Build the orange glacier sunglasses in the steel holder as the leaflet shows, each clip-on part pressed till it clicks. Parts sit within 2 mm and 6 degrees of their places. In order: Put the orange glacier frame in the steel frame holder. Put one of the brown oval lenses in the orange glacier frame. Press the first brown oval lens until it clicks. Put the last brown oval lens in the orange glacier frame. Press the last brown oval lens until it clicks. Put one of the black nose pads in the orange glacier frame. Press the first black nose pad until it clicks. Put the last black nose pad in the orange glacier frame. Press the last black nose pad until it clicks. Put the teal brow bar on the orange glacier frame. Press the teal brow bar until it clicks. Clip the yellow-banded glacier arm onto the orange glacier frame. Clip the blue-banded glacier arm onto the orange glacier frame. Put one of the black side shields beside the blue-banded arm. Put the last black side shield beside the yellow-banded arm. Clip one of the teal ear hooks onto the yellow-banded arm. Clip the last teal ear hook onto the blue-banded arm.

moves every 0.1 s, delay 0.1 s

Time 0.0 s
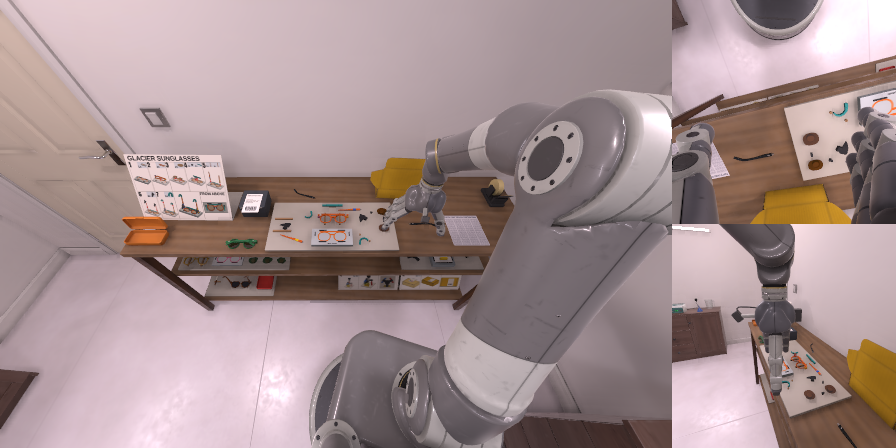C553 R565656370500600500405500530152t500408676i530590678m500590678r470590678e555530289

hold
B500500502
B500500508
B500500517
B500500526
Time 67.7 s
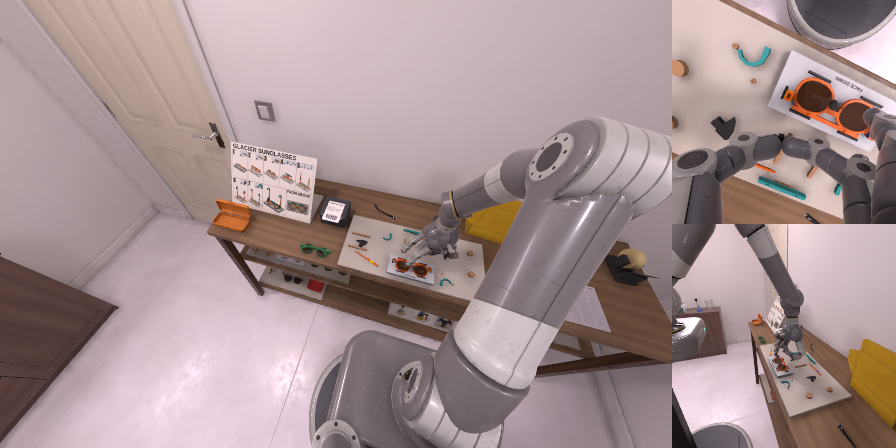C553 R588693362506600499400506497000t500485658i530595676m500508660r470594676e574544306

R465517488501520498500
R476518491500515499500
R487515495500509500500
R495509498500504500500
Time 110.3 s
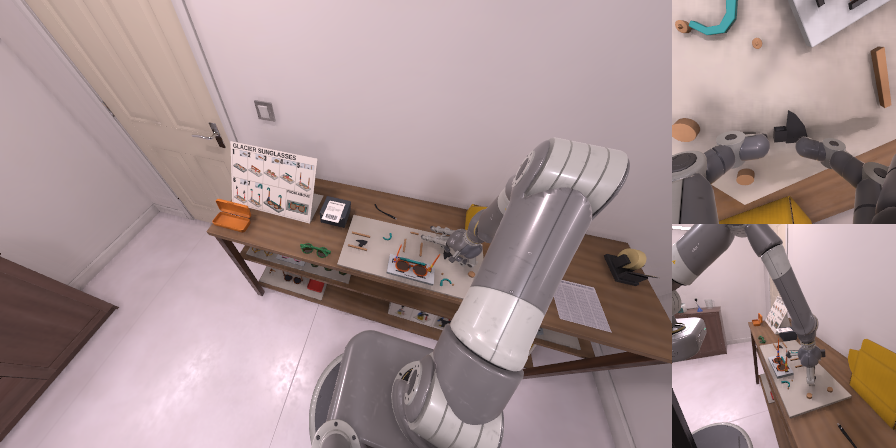C553 R619709371505598520435488575025t500473658i530624657m500522660r470624657e583558316

R500503500t500504500m500495500
Rt500504500m500495500
Rt500504499m500495500
Rt500504499m500495500
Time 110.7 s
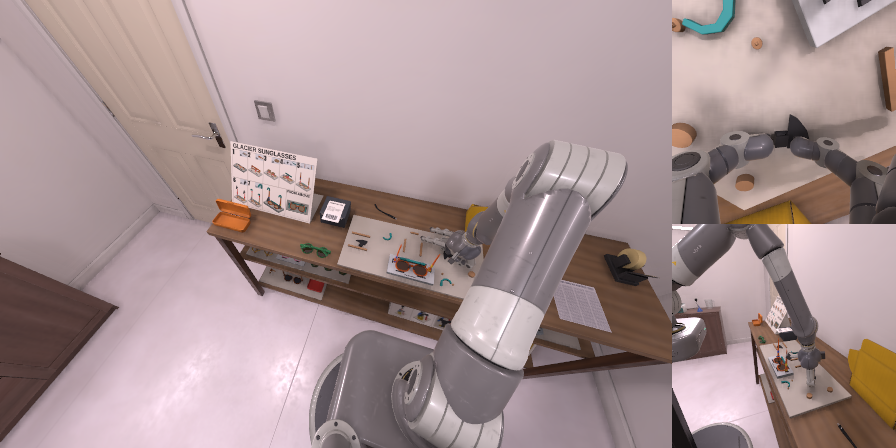C553 R619711371505598521435488575015t500477658i530624657m500516660r470624657e584559317

Rt500504500m500495500
Rt500504500m500495500
Rt500505500m500495500
Rt500501499m500497498
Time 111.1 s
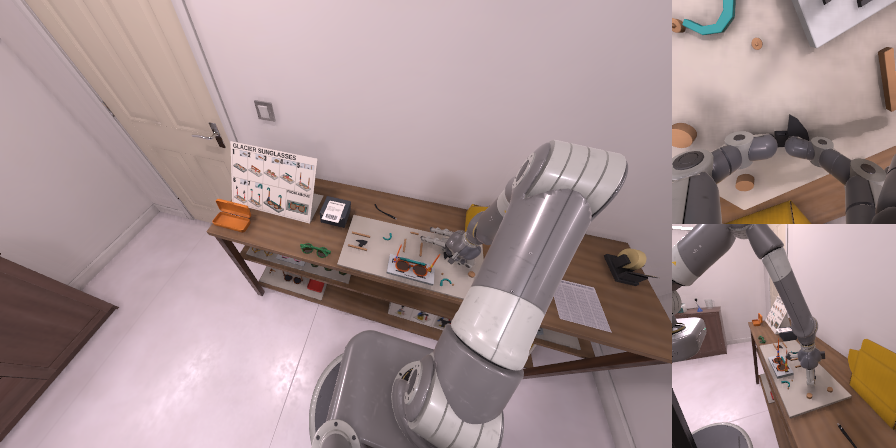C553 R619711371505598521435488575007t500481658i530624657m500511661r470624657e584559317

Rt500503497i500496503m500494495r500497502
Rt500505496i500493506m500490493r500493506
R500499500i500493506r500492506
R500496500t500507496i500492506m500489494r500492506
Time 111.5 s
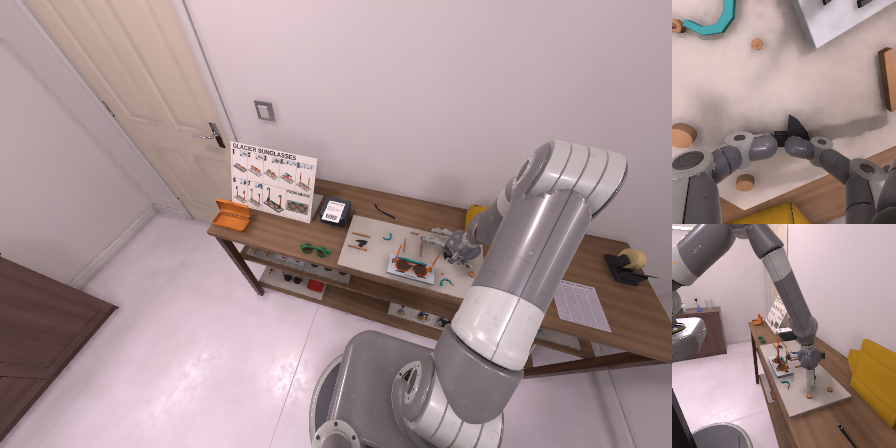C553 R619711371505598521435488575006t500481658i530621660m500511660r470621660e584559317

R500492500i500492506r500492506
R500488500i500492506r500492505
R500485500i500492505r500492505
R500484500i500492505r500492505
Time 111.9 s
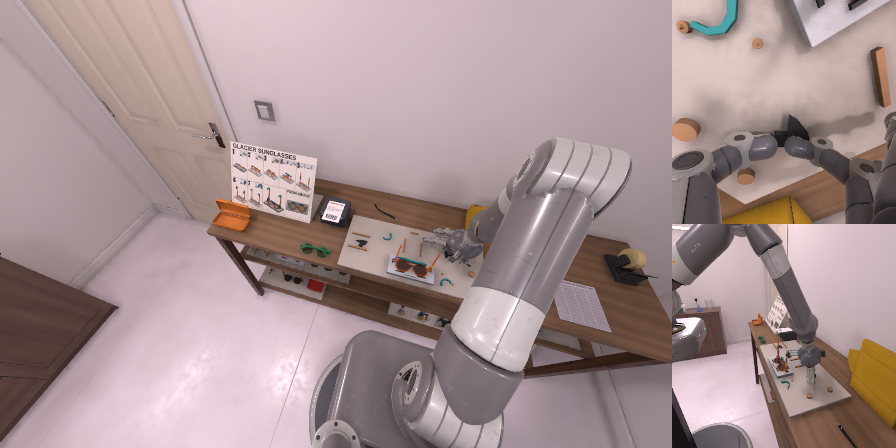C553 R619708371505598521435488575006t500481658i530612667m500511660r470611667e582556315

R500489500i500494504r500492505
R500495500i500493504r500492505
Ri500495502r500493504
Ri500498501
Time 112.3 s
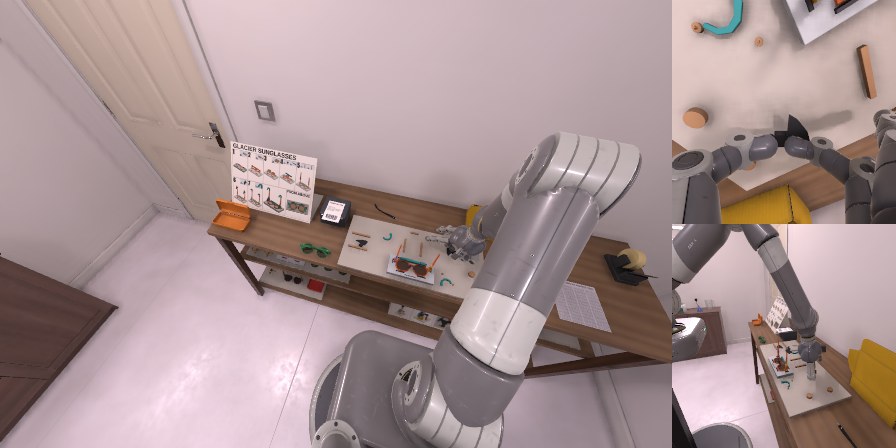C553 R619703371505598521435488575006t500481658i530604673m500511660r470602673e580553314

Ri500498501
R499493499499498498500t500509495i500496502m500486492r500499500
R496480496497495495500i500497501
R490465493495491492500r500499500
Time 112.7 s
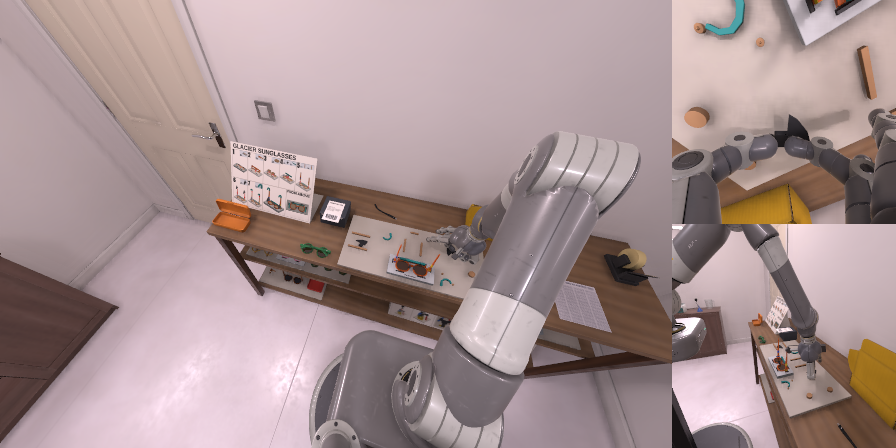C553 R619702371506598520434489574006t500481658i530599675m500511660r470597676e579553313

R485454491492486488500i500498500r500498501e456472485
R482453490489483486500e455473482
R481458490487481485500e456479483
R480463491485480484500e459484485
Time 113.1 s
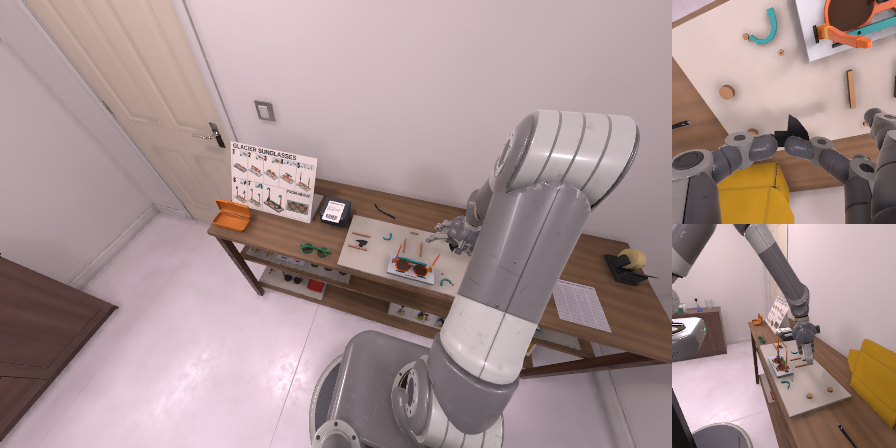C553 R613684367518598512420508560006t500481658i530596676m500511660r470596676e562541307

R478468492482479483500e460490490
R477472493480478483500
R474477494477477483500
R471480494474476483500
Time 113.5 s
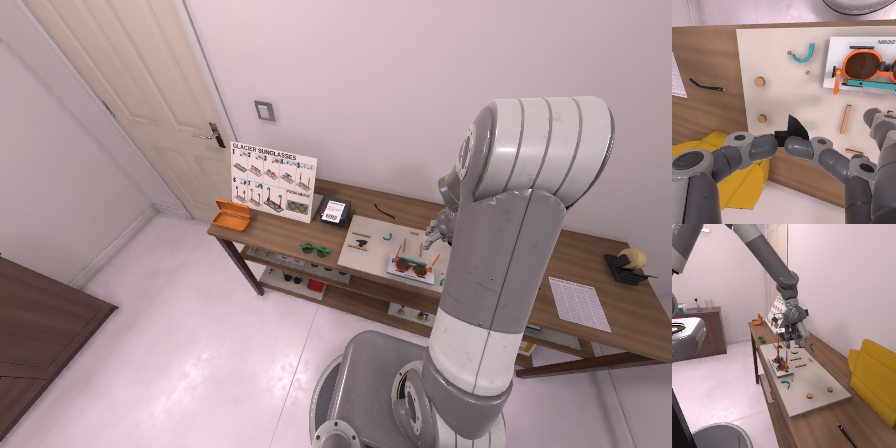C553 R604669363539592498411539525006t500481658i530595676m500511661r470595677e545536301

R469485495470476483500
R468490495468477484500
R468495496466478485500
R467499497465480486500
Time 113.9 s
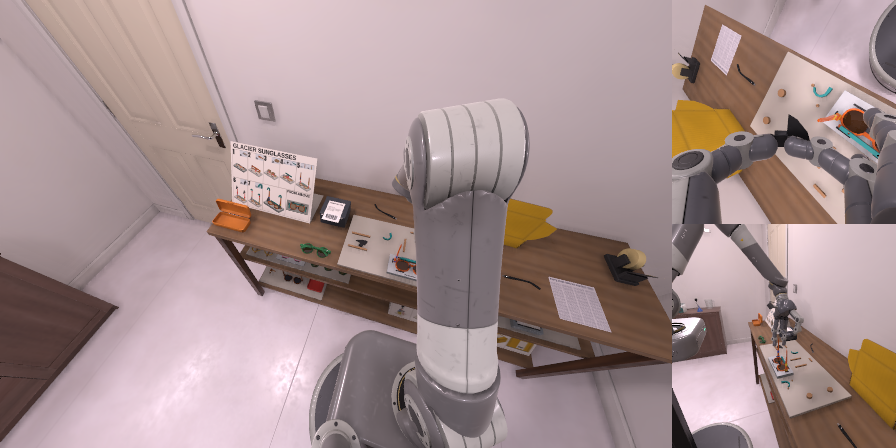C553 R592662360563575482423558472006t500481658i530595676m500510660r470595677e531539305

R467503498463483488500
R467507499462485489500
R466511501461487490500e457551528
R465514502460490490500
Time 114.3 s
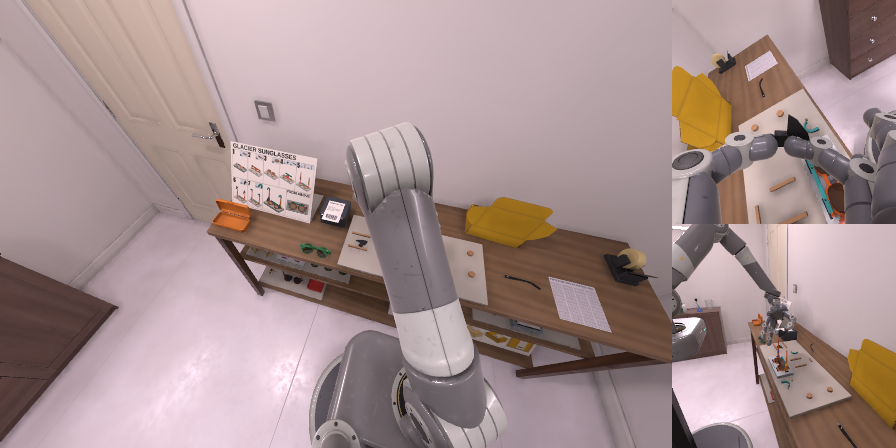C553 R578661358582548468447540425006t500481658i530595676m500510660r470595677e515554316

R465519505467493492500
R466523508476496495500
R473521510486499497500
R483517512
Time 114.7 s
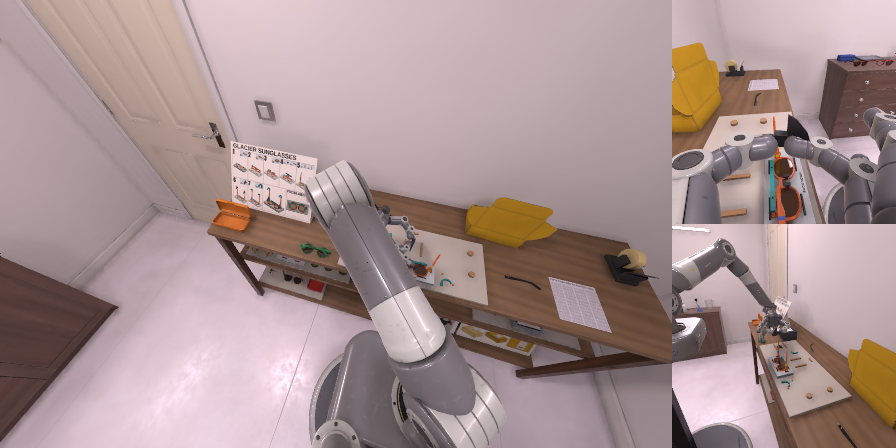C553 R563668360590522461460503408006t500481658i530595676m500510660r470595677e499577325

R492511509
R498505503
hold
hold
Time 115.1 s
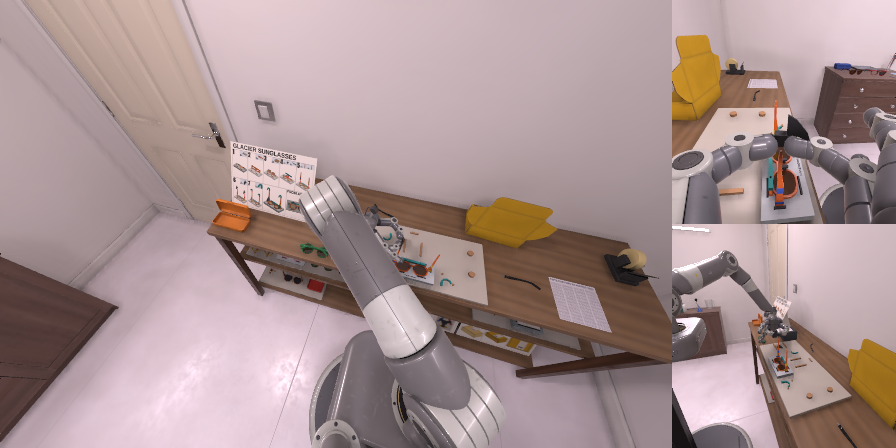C553 R558673364590518460460499409006t500481658i530595676m500510660r470595677e496586327

hold
R500501499500499500500
R500503499500498500500
R499505499500498501500
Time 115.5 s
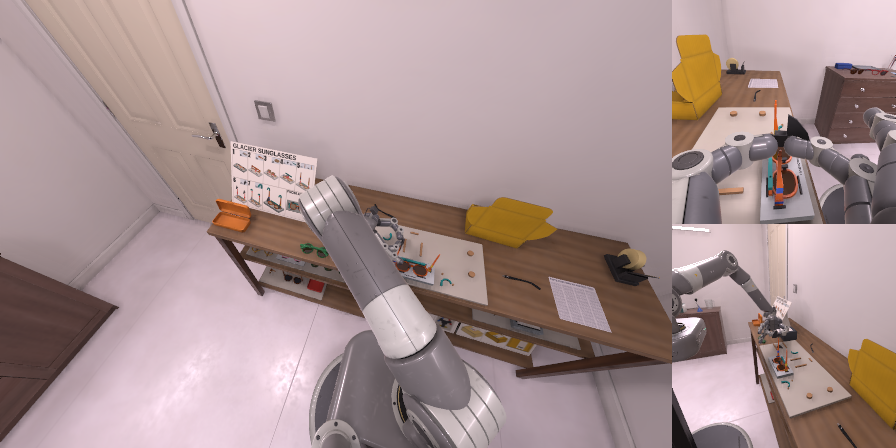C553 R558674364590519461461500408006t500481658i530595676m500510660r470595677e496585327

R500506499
R501505500
R500505500
R500505500
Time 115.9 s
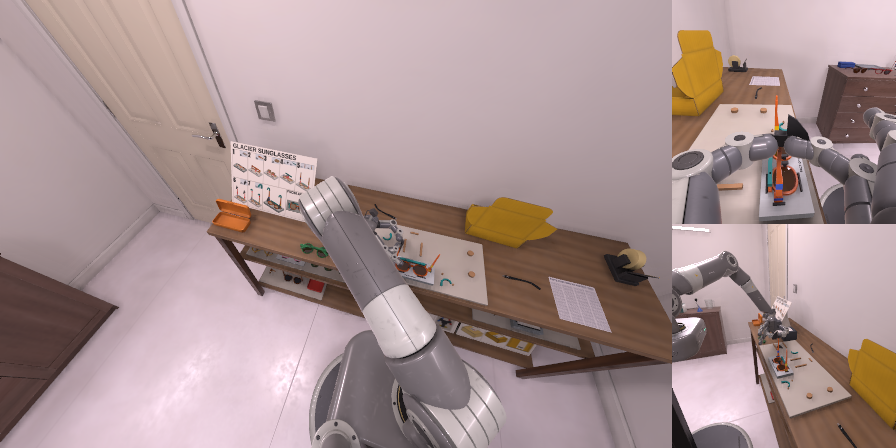C553 R558676364591519462462499408006t500481658i530595676m500510660r470595677e496586327

R500505500
R500505500
R500505500
R501505500
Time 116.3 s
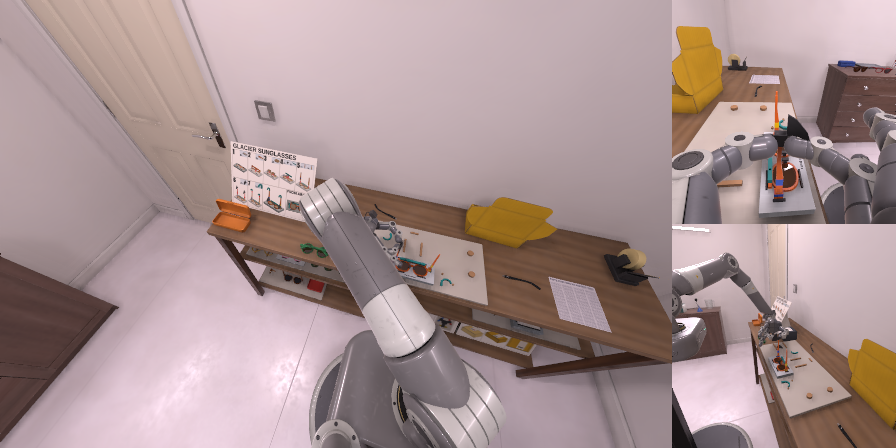C553 R557679364591519462462499408006t500481658i530595676m500510660r470595677e496588328

R500500500
R500498500
hold
hold
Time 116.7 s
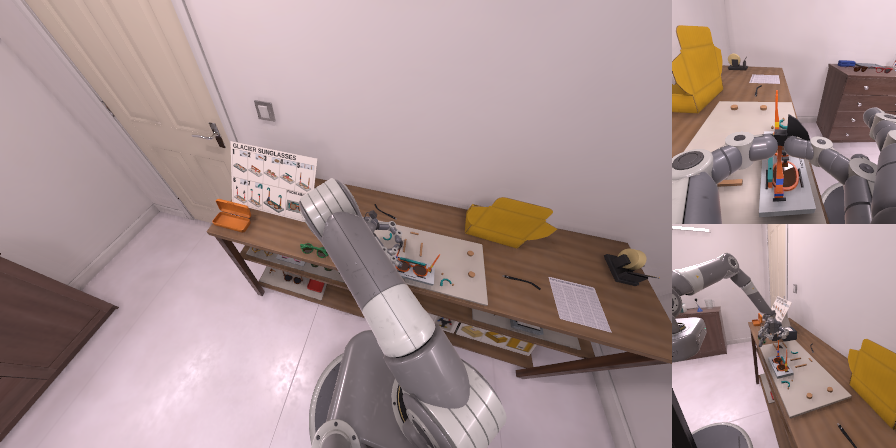C553 R557679364591519462462499408006t500481658i530595676m500510660r470595677e496588328

hold
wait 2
R501499500502498502500
R501499500503496503500
R501501499
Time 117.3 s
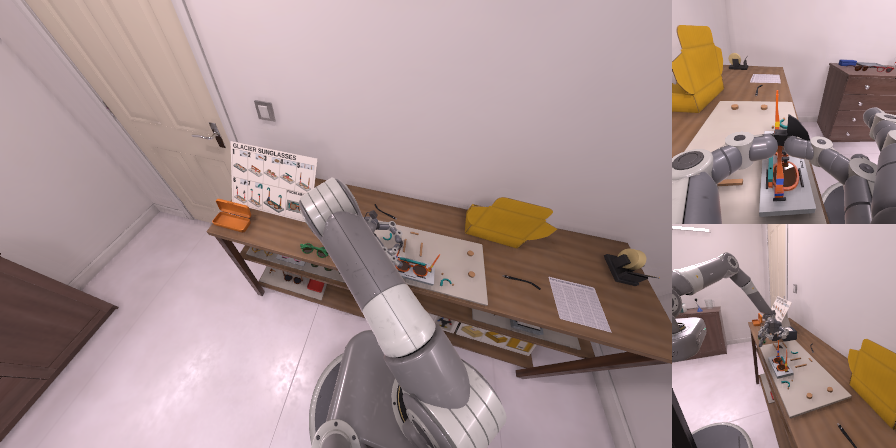C553 R558678364591521464463500407006t500481658i530595676m500510660r470595677e497586328

R500503499500499501500
R500504500
R500503500
R500503500
